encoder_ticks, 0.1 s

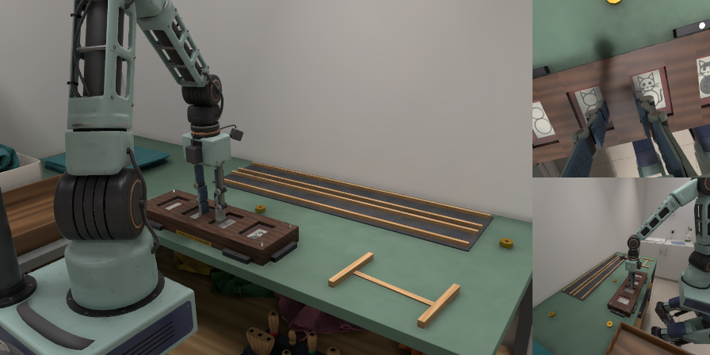R joints -35 16 -15 122 6 42 16, 394 145 52, 0 -1 -100, 0 -100 1, 39. Torso joints 258. Base. Camera -336 -601 512, 73 58 -35, 61 -79 -3
1646,2235,1877,3437,2114,2528,2235,39,258,0,0,2048

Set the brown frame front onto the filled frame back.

1647,2235,1877,3437,2114,2528,2235,55,258,0,0,2048
